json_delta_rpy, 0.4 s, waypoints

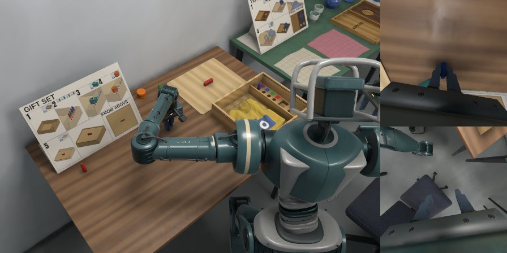R 311 -311 177, 1 0 -100, 96 27 0, 55. L 343 493 41, 9 6 -99, -53 85 0, 15. Base. Camera -618 383 1172, 64 1 -76, 2 -100 1

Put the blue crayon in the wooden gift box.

{"left": {"position": {"x": 0.1, "y": -0.8, "z": 38.8}, "grip": 0.09}, "base": {"forward": -0.1, "left": 0.1, "turn_left": 0.0}}
